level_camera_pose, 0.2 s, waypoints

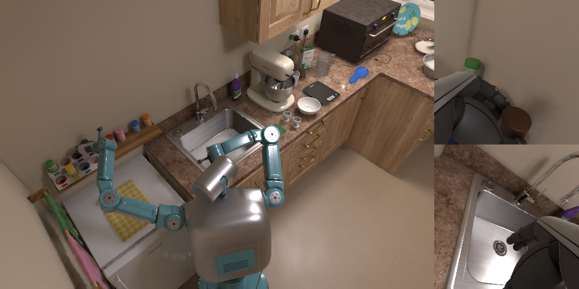R -111 1325 1046, 0 100 0, -20 0 98, 96, tips 15 -12 123, 21 106 124, 4 106 125. L -784 1211 1100, -41 54 74, 87 0 49, 35, tips 15 -20 124, 21 -70 125, 4 -71 125. Base. Camera 2399, -5 75 66, 100 6 0
R472831512500600500480500598096t500500500i500500500m500500500 L304803525459554574587500549035t500500500i500500500m500500500 B500500500

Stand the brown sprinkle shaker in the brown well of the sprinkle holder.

L304804525459554574587500549020t501487497i500509498m500503499
